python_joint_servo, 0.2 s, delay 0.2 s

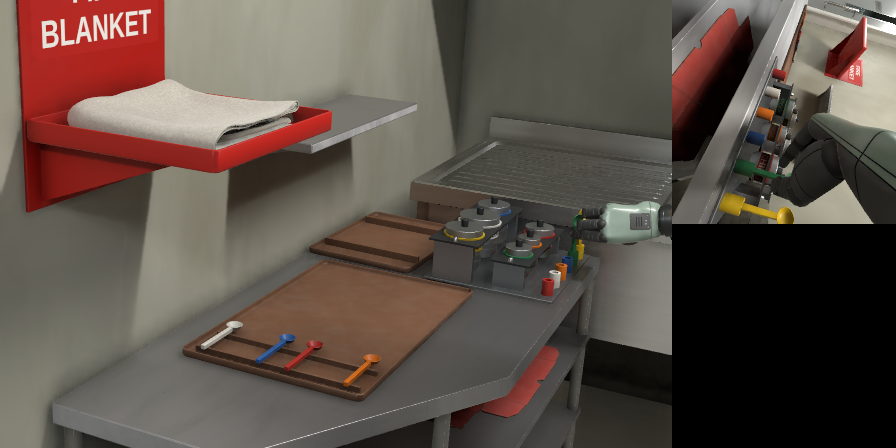R joints 13 24 82 77 -84 -143, 728 91 84, 82 47 -34, -45 88 14, 7, tips 19 37 149, 21 75 150, 8 53 89, -13 48 79. Torso joints 545. Base. Camera -1286 713 716, 95 -5 -30, -3 -100 5
arm.servo_j([0.233, 0.417, 1.440, 1.343, -1.470, -2.504])
arm.gripper.move(0.007)
arm.move_thumb(0.019, 0.037, 0.149)
arm.move_index(0.021, 0.075, 0.150)
arm.move_middle(0.008, 0.053, 0.089)
arm.move_ring(-0.013, 0.048, 0.079)
torso.move(0.545)
base.move(0.000, 0.000, 0.000)

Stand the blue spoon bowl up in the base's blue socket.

arm.servo_j([0.132, 0.312, 1.760, 1.212, -1.437, -2.121])
arm.gripper.move(0.009)
arm.move_index(0.021, 0.076, 0.150)
